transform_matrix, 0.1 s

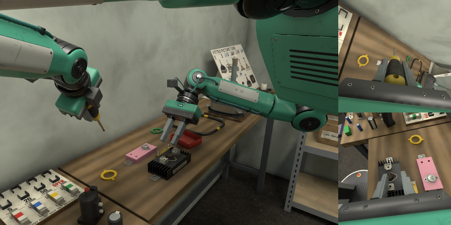R 435 129 78, -25 67 -70, 94 35 -1, 30. L 490 331 196, 59 -37 -72, 39 -66 65, 31. Camera -116 491 414, 78 -51 -35, -55 -83 0
right matrix: -0.237 0.938 -0.252 0.435 0.658 0.346 0.669 0.129 0.715 -0.008 -0.699 0.078; gripper: 0.030
left matrix: 0.711 0.387 0.587 0.490 0.659 -0.657 -0.366 0.331 0.244 0.647 -0.722 0.196; gripper: 0.031

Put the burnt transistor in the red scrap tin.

right matrix: -0.237 0.937 -0.255 0.412 0.655 0.348 0.670 0.137 0.717 -0.008 -0.697 0.067
left matrix: 0.711 0.387 0.587 0.490 0.660 -0.656 -0.367 0.331 0.243 0.648 -0.722 0.196; gripper: 0.000
